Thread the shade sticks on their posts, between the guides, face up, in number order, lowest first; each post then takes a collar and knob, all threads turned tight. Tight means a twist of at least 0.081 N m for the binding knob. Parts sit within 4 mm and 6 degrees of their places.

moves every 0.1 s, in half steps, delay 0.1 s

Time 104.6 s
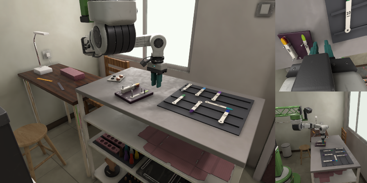C526 R529597467500600500571500430024e444544476

R608508466500490500500e621516532
R602518469500490500500e614518520
R579534476500492498500
R551544484
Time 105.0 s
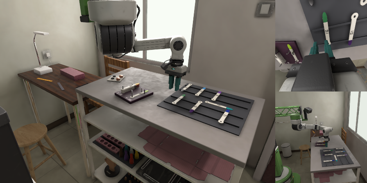C526 R551600460499600500576500435024e470547483

R526542492500498498500
R510532495
R500520500
R498510500
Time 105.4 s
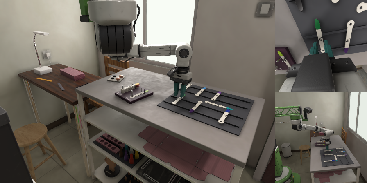C526 R556608458500600500577500436024e477552482

R500504500
hold
R500500500
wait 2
R500512500
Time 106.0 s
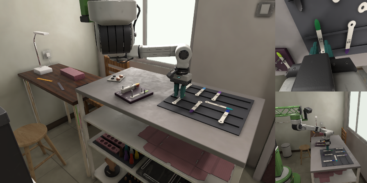C526 R556609459500600500577500436024e477553482

R500522500
R500524500
R500516500
R500508500
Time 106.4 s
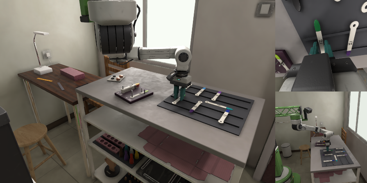C526 R556613459500600500577500436024e476555481

hold
hold
R500500500500500500488
hold
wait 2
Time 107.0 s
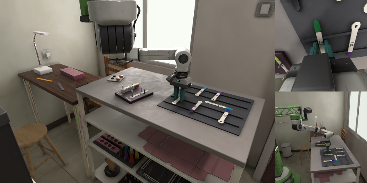C526 R556614459500600500577500436024e476556481

hold
hold
R500498498502500500495
hold
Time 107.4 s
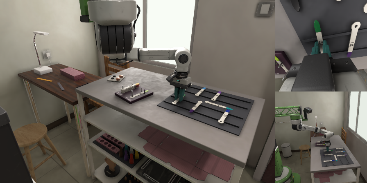C526 R556614459500600500577500436015e476556481

R498492500500500500495
R498478500e504484506
R494458502e499474510
R486440503e491466511
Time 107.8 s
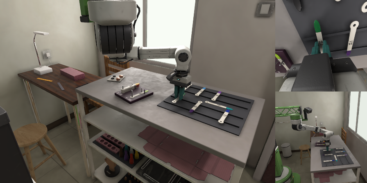C526 R556611459500600500577500436015e476554481

R463436511500504500500
R435444519500506502500
R411462524500508502500
R402480527500510500500
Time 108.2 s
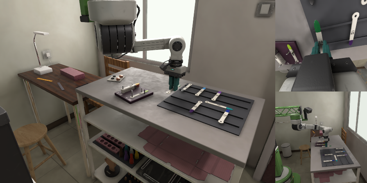C526 R546599462500600500575500434015e469547483

R398494529498510500500e385484468
R398500529498508502500e385484460
R398500529500508502500e390484452
R398500529500510500500e396480443
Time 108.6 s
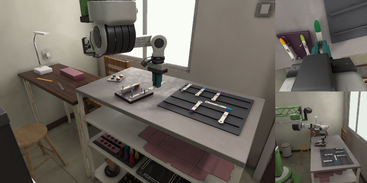C526 R524597468500600500571500429015e445544477

R406502527500510500500e410482442
R421506522500508500500
R445510514
R467514510500502502500
